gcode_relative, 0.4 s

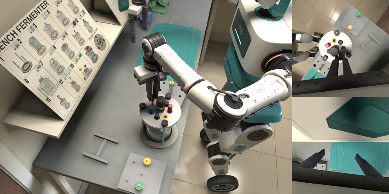R 550 -240 231, 0 0 -100, -39 -92 0, 128. L 482 187 239, -1 0 -100, 89 45 -1, 14. Base. Camera 501 791 973, 1 -63 -77, -100 -2 0

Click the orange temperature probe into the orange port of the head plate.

T2 G91 G1 X0.1 Y-0.1 Z-35.9 A0.0 B0.0 C0.0 S6.5
